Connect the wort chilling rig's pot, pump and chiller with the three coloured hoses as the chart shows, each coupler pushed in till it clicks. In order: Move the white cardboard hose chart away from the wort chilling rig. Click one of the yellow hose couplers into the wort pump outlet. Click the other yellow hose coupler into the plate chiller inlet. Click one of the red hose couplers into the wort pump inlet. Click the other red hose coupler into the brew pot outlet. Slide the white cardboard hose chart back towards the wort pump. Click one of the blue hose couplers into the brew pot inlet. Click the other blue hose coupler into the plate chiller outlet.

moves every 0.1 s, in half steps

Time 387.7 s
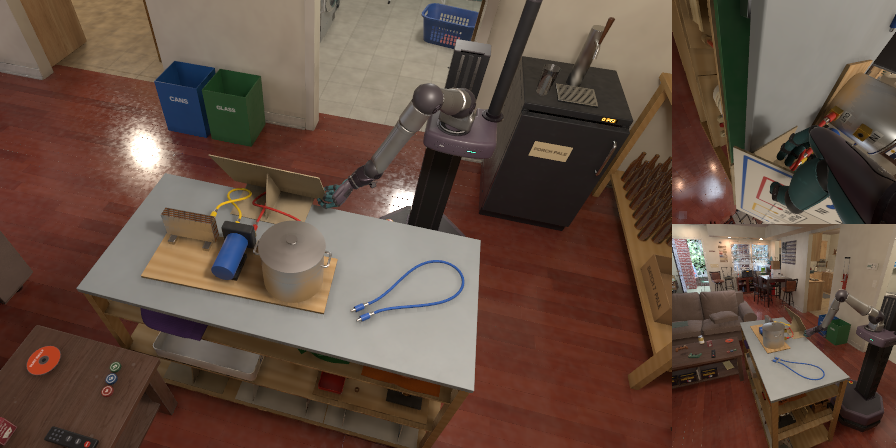C549 R498817563413533538481549415030t515524624i523569625m506569625r490541564l478540557e582703564

Rm501500500r500500502
R504498500r500500502
R517494493l500500501
R533486486r500499501
R554478478
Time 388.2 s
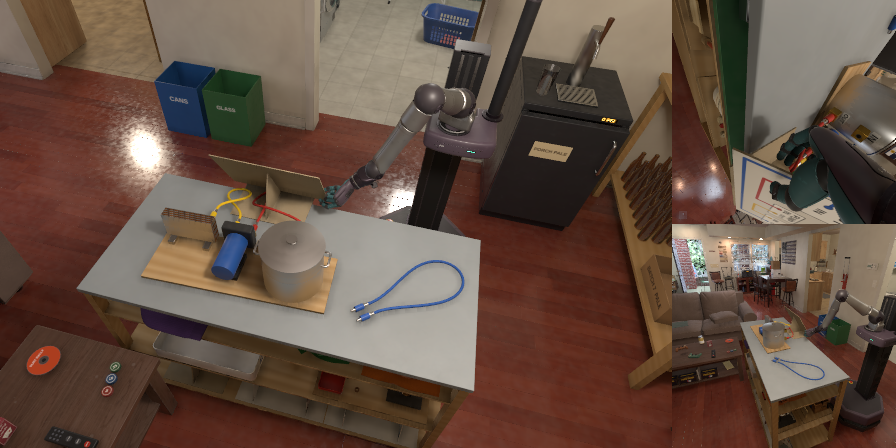C549 R500816562413533538482549415030t515524625i523569625m506569625r490541566l478540559e584702563

R566474471497502499500l501499501
R566476460491512495500
R555482454485524491500
R540490449480534487500e560492473
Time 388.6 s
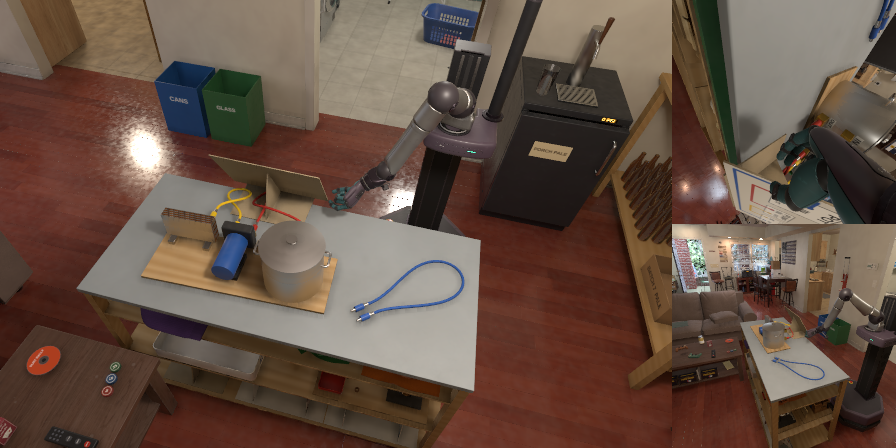C549 R511813556416536541478546414030t515524625i523569625m506569625r490540566l479539560e594698559

R527494450477538486500
R521496451474538485500
R517498452474538485500
R517498452474538485500e557522466
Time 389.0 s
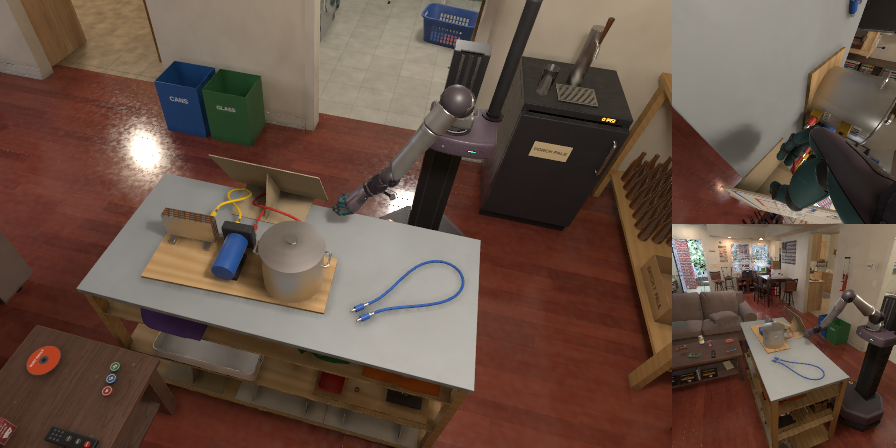C549 R515813548431549552462537415030t515524625i523569625m506569625r490540566l479539560e604699554

R515498453474538485500e530510484
R515498453474538485500e490492508
R516498455474538483500
R515500457474540483500
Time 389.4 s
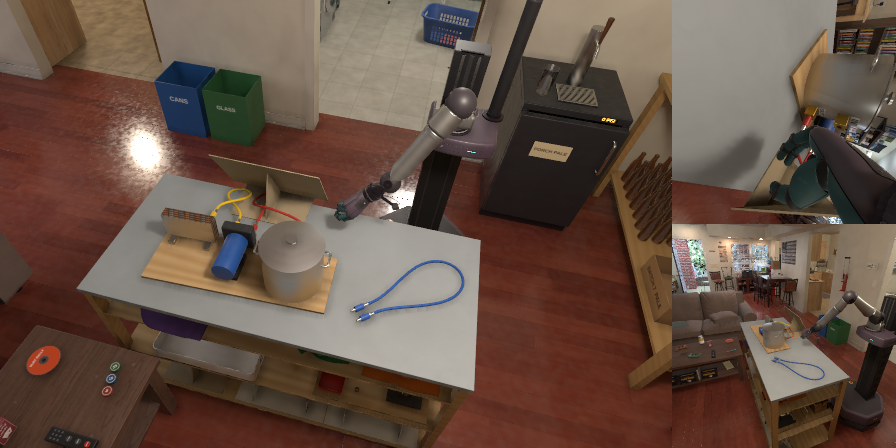C549 R518813540447563557447529420030t515524625i523569625m506569625r490540566l479539560e605699554

R517500456475540482500
R517498456475540482500
R517498456474538483500
R515498457474538484500
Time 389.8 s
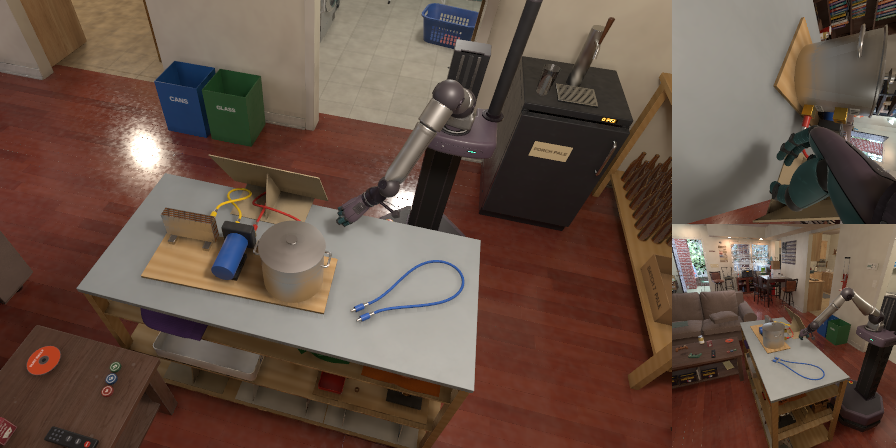C549 R521813532468576557432524430030t515524625i523569625m506569625r490540566l479539560e596696560

R515500457474538484500
R516500459474540484500
R514500460474540483500e475510508
R516498459474540484500e480512504
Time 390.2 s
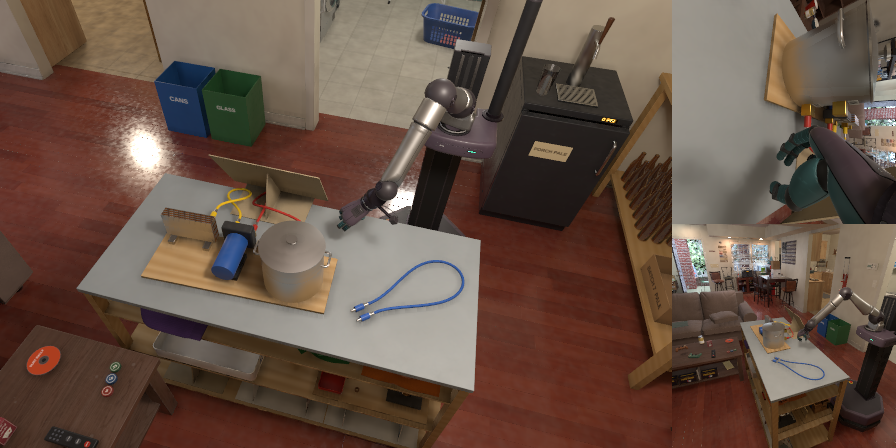C549 R524814524487586550420521444030t515524625i523569625m506569625r490540566l479539560e591697562

R516498459473540487500
R518498458473540492500
R518500458472540494500
R520500458473540498500
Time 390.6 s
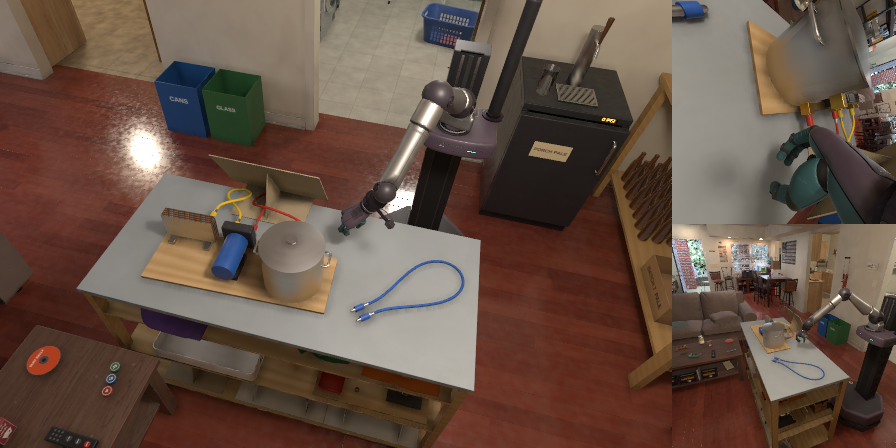C549 R528814517503593537410518461030t515524625i523569625m506569625r490540566l479539560e589699562

R521502457473540502500
R522500459473538509500
R522500459472538511500e549512465
R521500461473538513500
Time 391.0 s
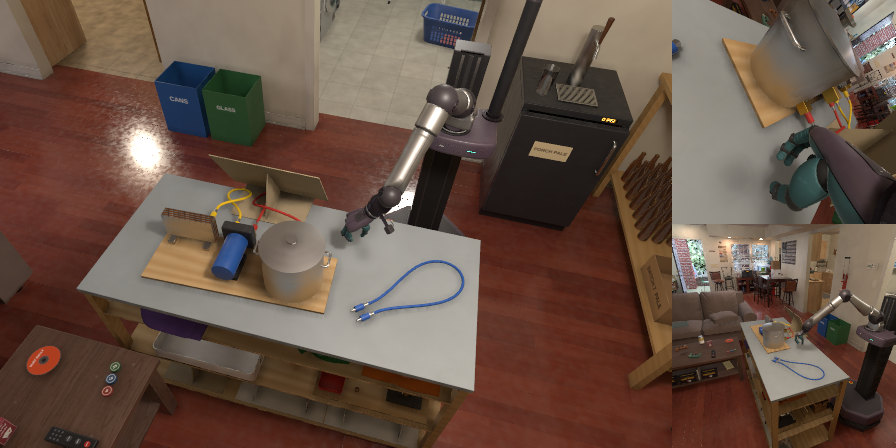C549 R531815509506598520403510480030t515524625i523569625m506569625r490540566l479539560e594700558

R521500461474538515500
R523500461474540517500e540520471
R522502459474540517500e540524471
R522502459474540517500
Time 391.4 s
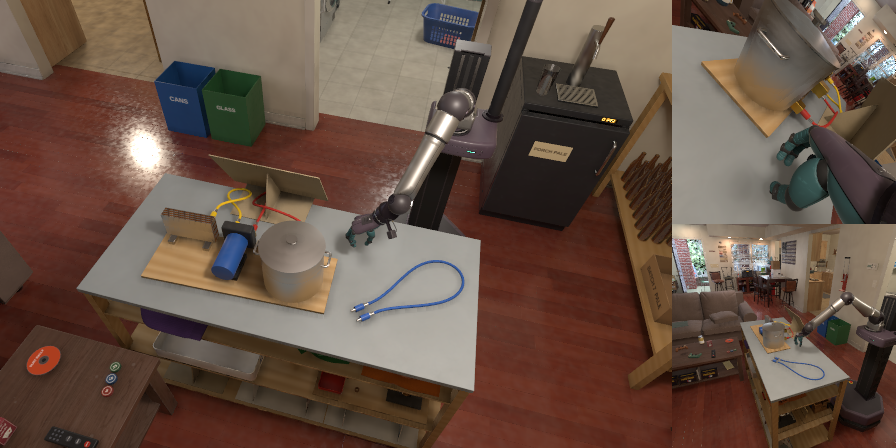C549 R534815501500600505400500502030t515524625i523569625m506569625r490540566l479539560e601703552

R522502459474538515500
R523502461474538515500
R523502461474538515500
R523502461474538517500e531536475
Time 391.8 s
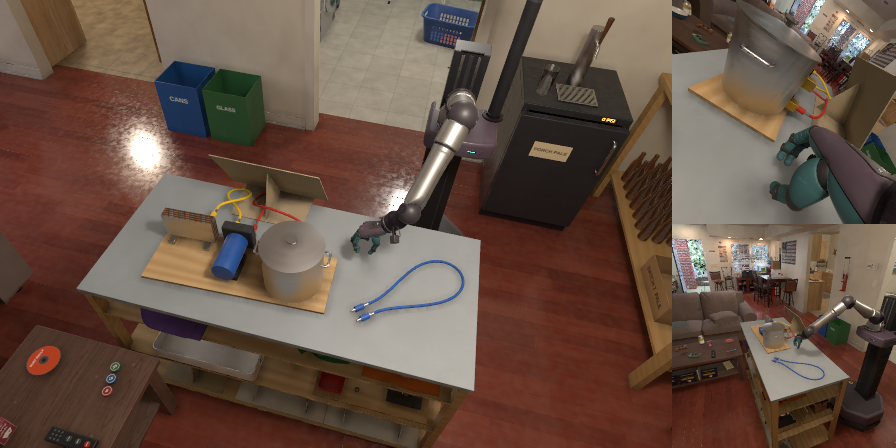C549 R538816493491599491403493525030t515524625i523569625m506569625r490540566l479539560e609708547

R524502458474538517500
R525502460474540515500
R524504458474540515500
R524504458474538515500e520550479
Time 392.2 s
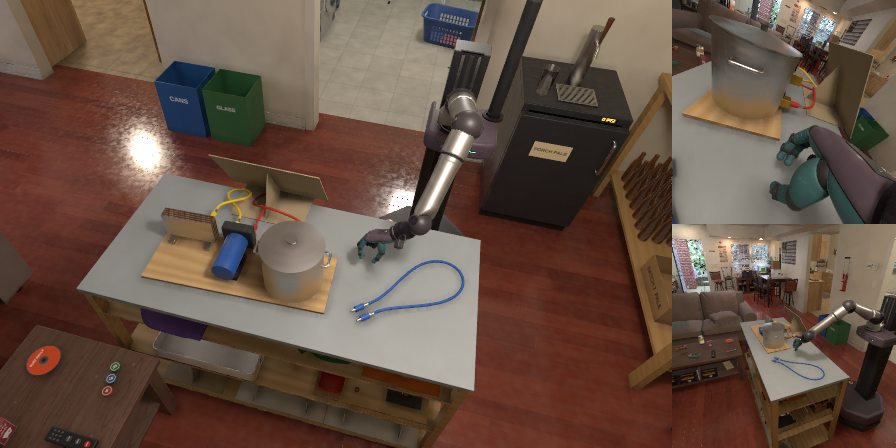C549 R541816485478595480413490548030t515524625i523569625m506569625r490540566l479539560e614714543

R524504458476538514500e511554480
R523504461476538514500e510558481
R521502461476536514500e503560481
R519504467479532513500e497556488
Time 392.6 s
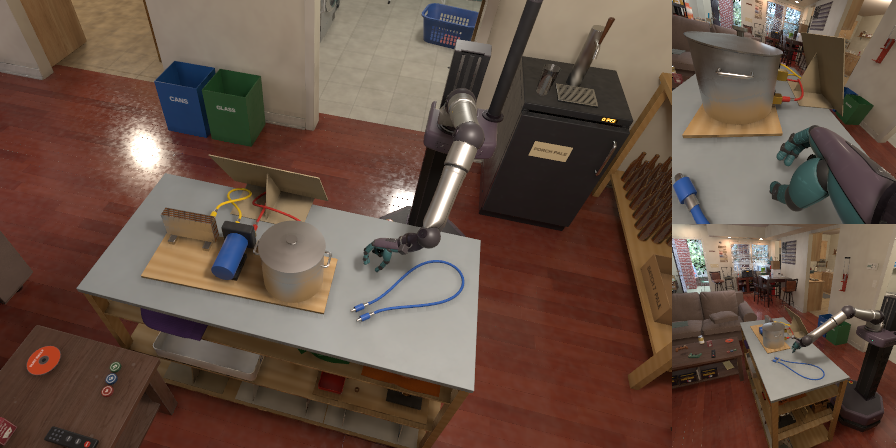C549 R544817478465590473426491567030t515524625i523569625m506569625r490540566l479539560e616723540

R515502474483524511500e495548489
R509502485490516506500
hold
hold
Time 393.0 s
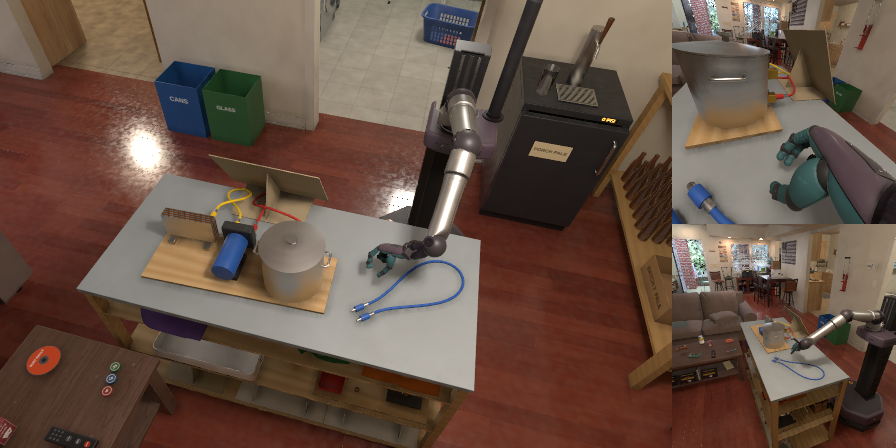C549 R546817474457586471435493575030t515524625i523569625m506569625r490540566l479539560e615729539

hold
hold
B503500500
B514499501
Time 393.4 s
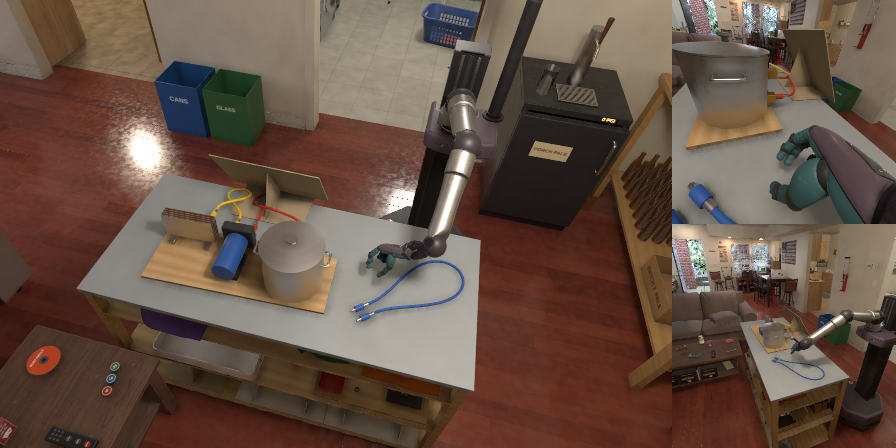C549 R546817473457586471435493576030t515524625i523569625m506569625r490540566l479539560e615729539

B528497502
B541495503
B547495503
B546495503
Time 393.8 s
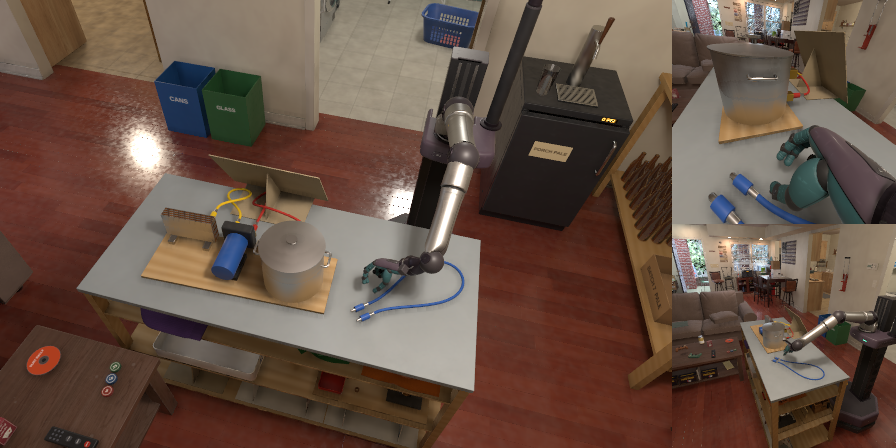C549 R541818455458586471434493575030t515524625i523569625m506569625r490540566l479539560e610730524

B539496503
B526497502
B511499501
hold
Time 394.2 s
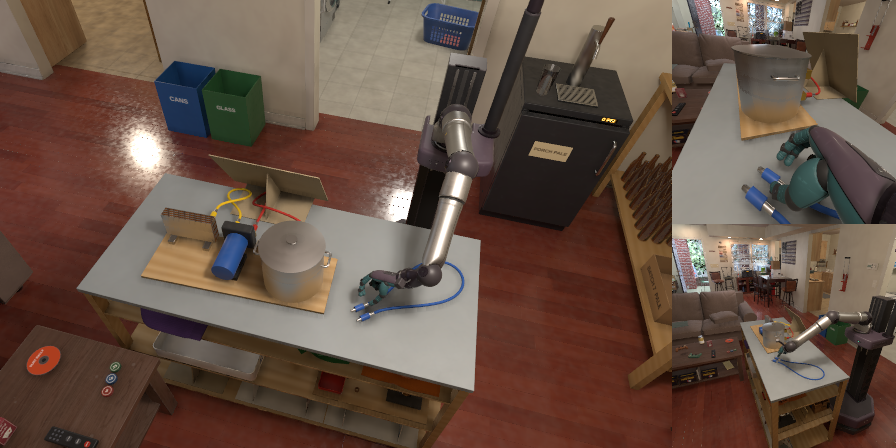C549 R538818446458586470434493575030t515524625i523569625m506569625r490540566l479539560e607729512

hold
hold
hold
hold
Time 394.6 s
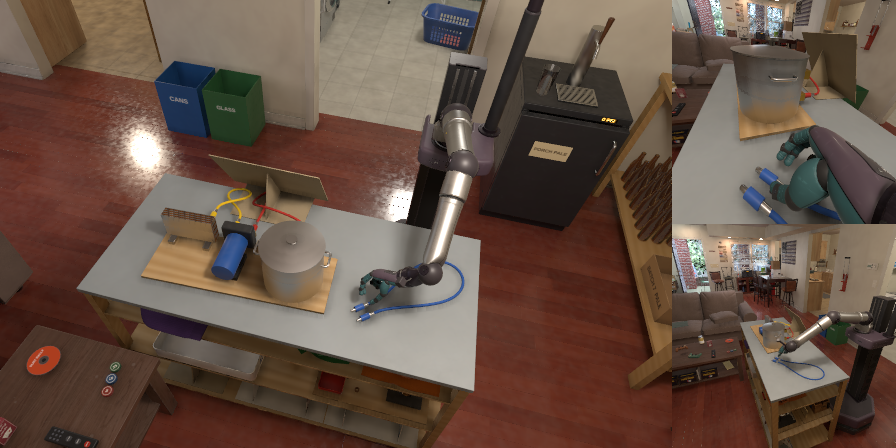C549 R539817447458586470434493575030t515524625i523569625m506569625r490540566l479539560e607729513

hold
hold
R487516501500498500500m500501501
R475534497
R469548497500496500500m500501500
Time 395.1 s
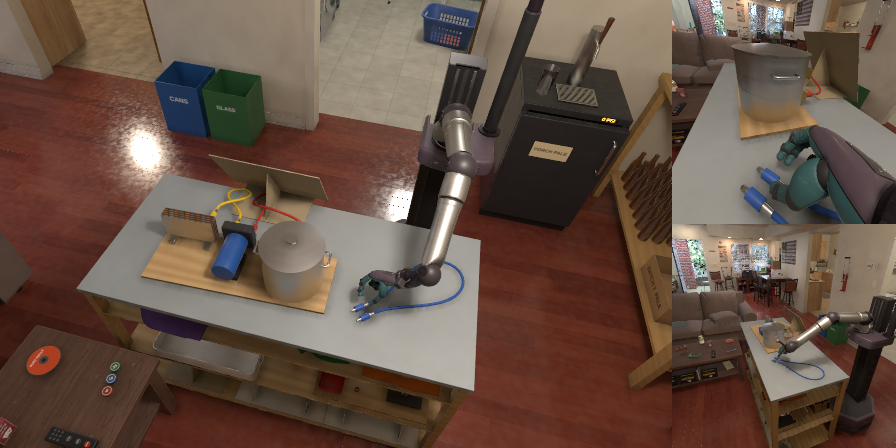C549 R537820446458586470433493574030t515524625i523569625m506570626r490540566l479539560e606732512

R473548496
R482544498
R490538502
R494532502
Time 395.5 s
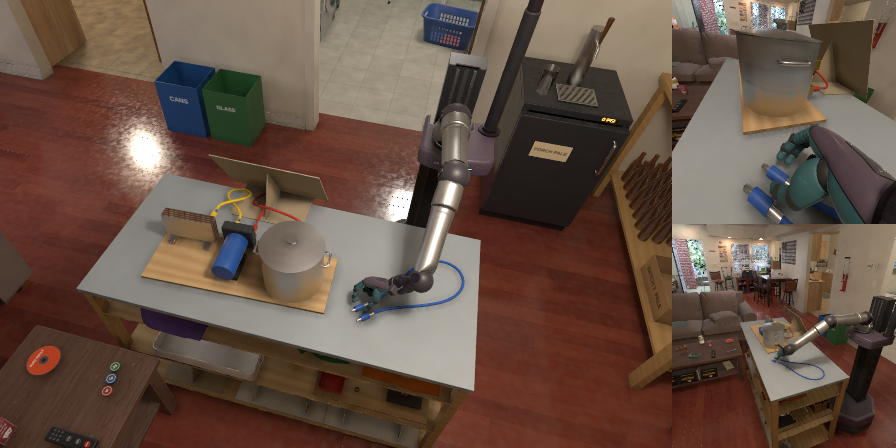C549 R533828445458586470432493573030t515524625i523569625m506570625r490540566l479539560e603740512

R498524501
hold
hold
hold
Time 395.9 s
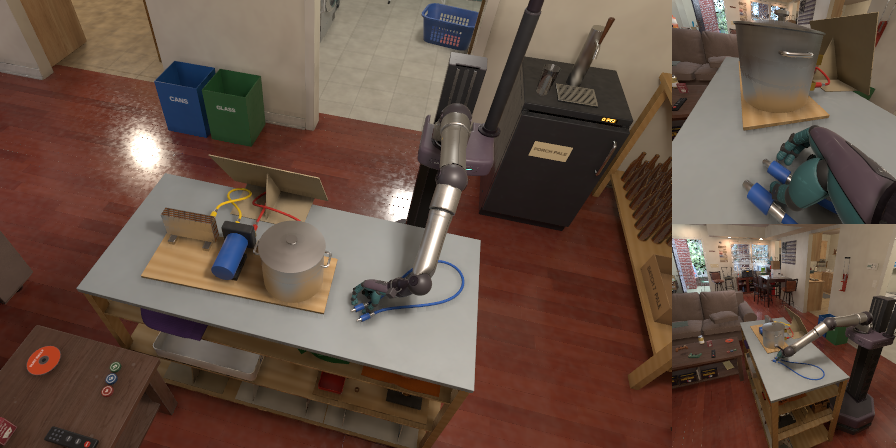C549 R533831445458586470432493573030t515525625i523569625m506570625r490540566l479539560e602743512

R500500504
hold
hold
hold
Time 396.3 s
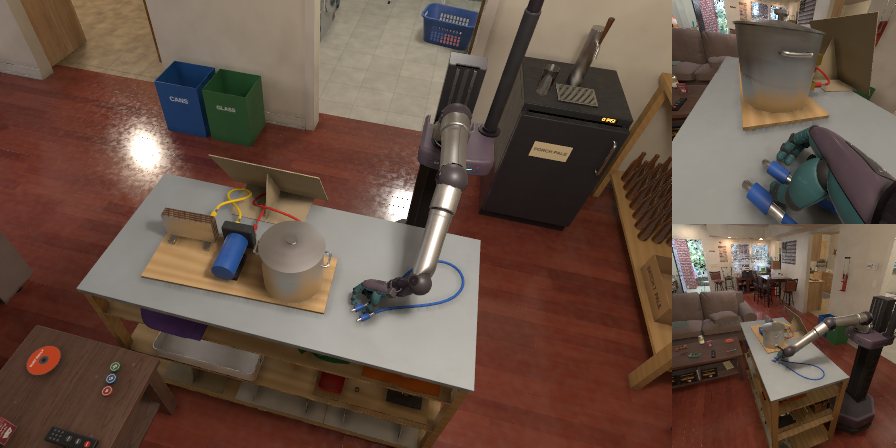C549 R533831445458586470432493573030t515524625i523569625m507570625r490540566l479539560e602743512

Rt500506500i500496501m500496501
R501498502i500496500m500496500
Rt500506500i500495500m500495500
Rt500505500i500494500m500494500
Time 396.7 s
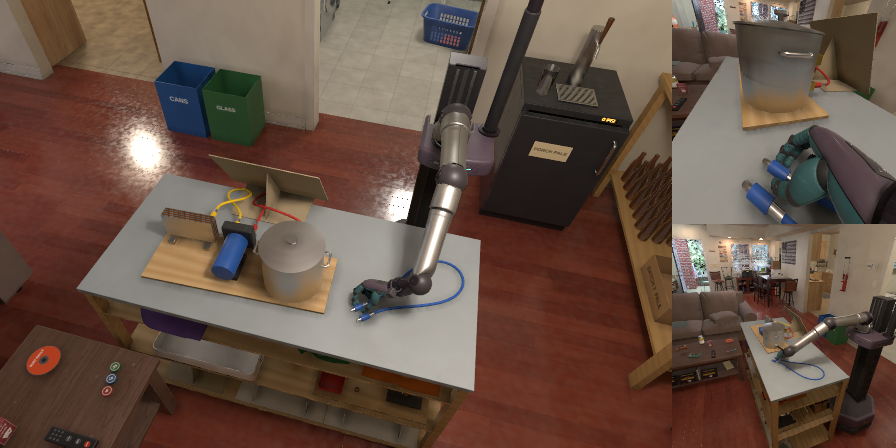C549 R533831445458586470432493573021t515530625i524566626m507566625r490540566l479539560e602743512

Rt500500499i500499500m500495500
Rm500495500
Ri500501499m500494499
hold
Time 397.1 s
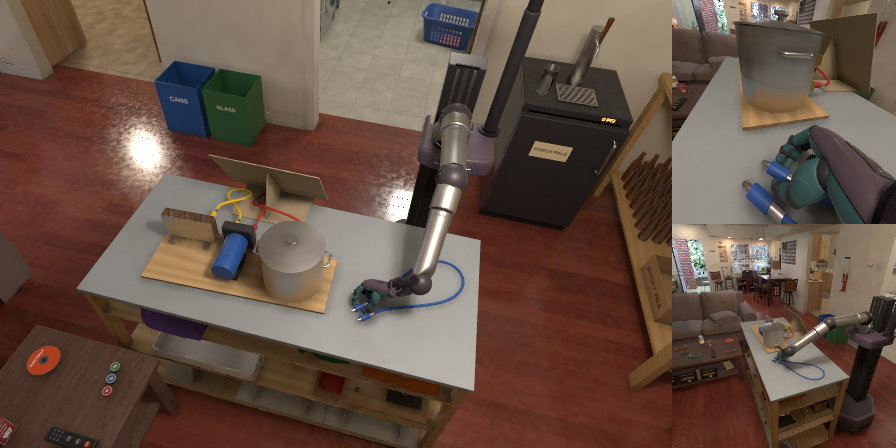C549 R533831445458586470432493573020t515528624i524565625m507561626r490540566l479539560e602743512

Rt501507499i500496499m499497499
Rt502519495i499490498m499493497r500500498l500500498
Rt503529489i498485496m499488494r500500497
Rt503529488i498486495m499486493l501500497
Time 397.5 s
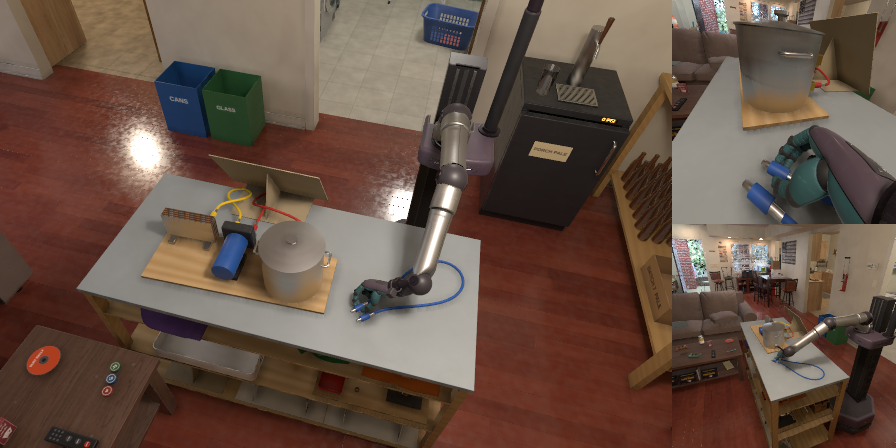C549 R533831445458586470432493573015t516532624i524562625m507561625r490540564l479539558e602743512

Rt502529488i498485495m499484492r500500497l501501497
Rt502528489r500500497
Rr500500497l500500498
Rt502521492i498490496m498488494r500500497l500500498
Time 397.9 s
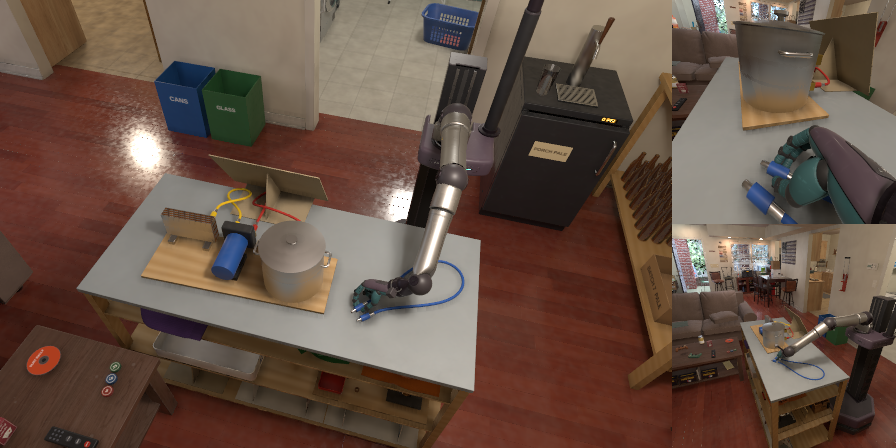C549 R533831445458586470432493573014t515532624i525561625m508561625r491540561l479539555e602743512

Rl500500498
Rt502520493i498491497m498489495r500501497l500501498
Rt502521492i498490497m499488494l500501498
Rt502524491i497488497m499486494
R499496503t503528488i497486495m499484492r499501499l500501499
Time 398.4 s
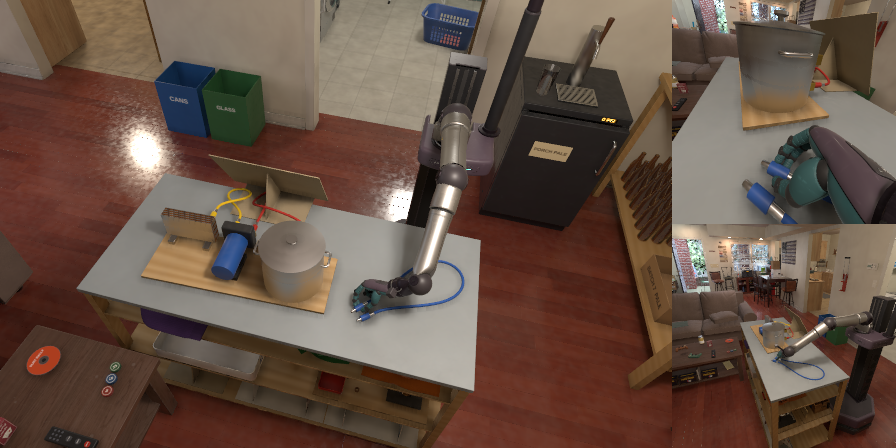C549 R533831445458586470432493573014t515532624i524562625m507561625r491541557l479540552e602743512

R499482503r499501499l500501499
R497464508500498500500t502525490i498487495m498486493
R491446527501494504500t502519494i498491497m498488495r500501499l500501499
R485438555503488507500e527402504
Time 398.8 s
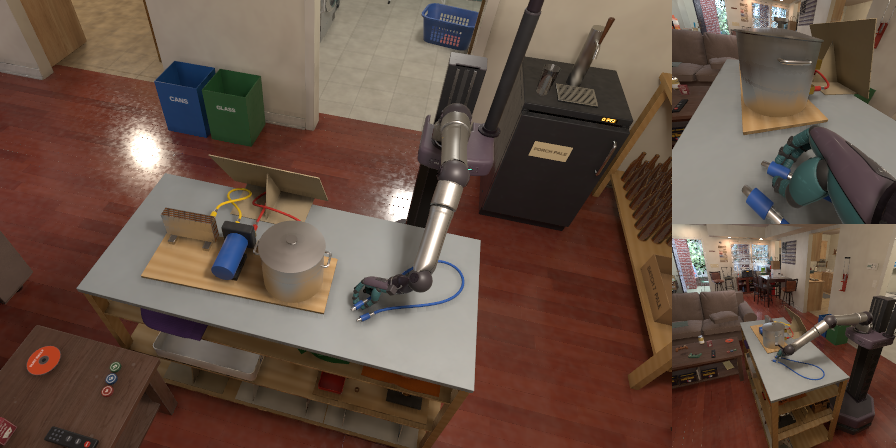C549 R533826446458585469431492572014t515532624i524562625m506561626r490542556l478542551e603737512

R481444589507484512500r500502499e543390511
R480452613508480514500t502520493e553394516
R485462628508480516500t502523491i499489496m500488494e558408518
R488466635508478516500t503526490i499487496m499486493e569426518
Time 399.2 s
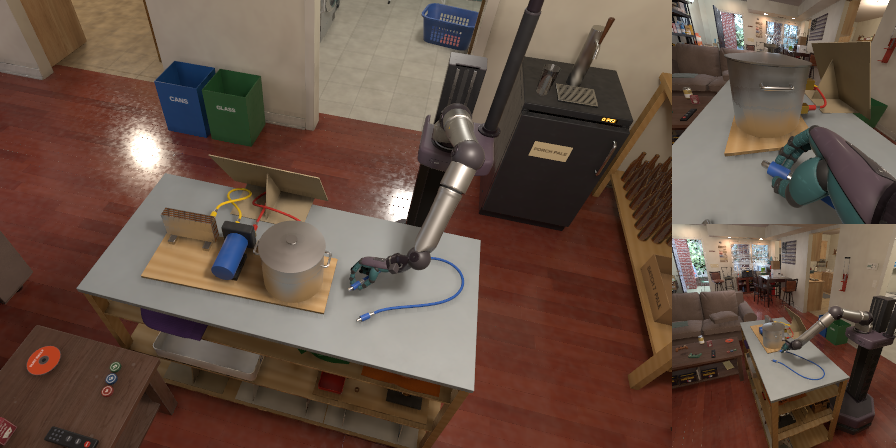C549 R530818462455583468425484564015t515532624i523562625m506561626r490543556l478542551e611719514

R493466636510480515500t503529488i498486495m499485492e579446515
R493466638510480515500e586468512
R491466637510480515500t502525490i498488495m500486493
R487468632508478516500t501519493i499490497m500489495
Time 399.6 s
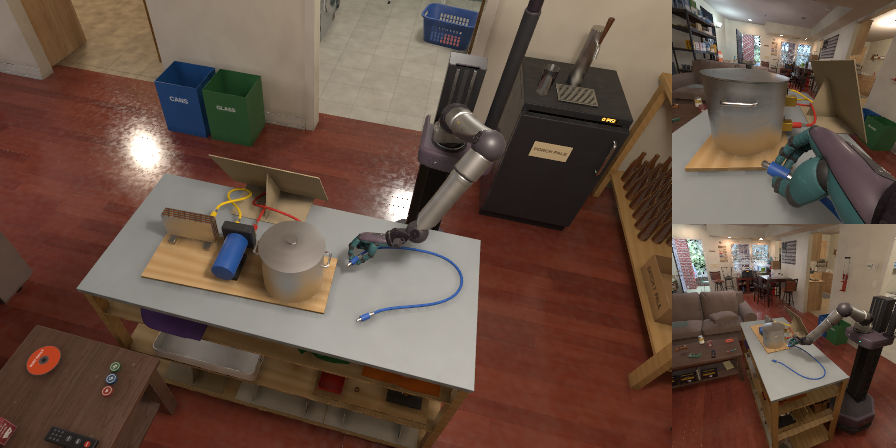C549 R529813485451581466419474553014t515532624i523561625m506560625r490543556l478542551e625711517

R480472615508480514500
R477476595507484512500t501520493i499491497
R472476584506488510500
R457474577507488512500e493522492
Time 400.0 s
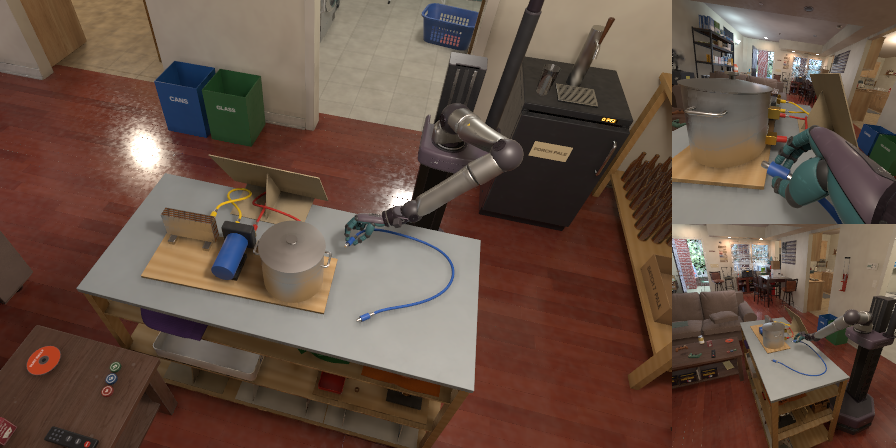C549 R525808502449578464416465543015t515531624i524561625m506560625r490543556l478542551e641721516

R433472571508484514500
R407472558508480514500
R389472541508476514500
R383470530508476514500t501522492i498490496
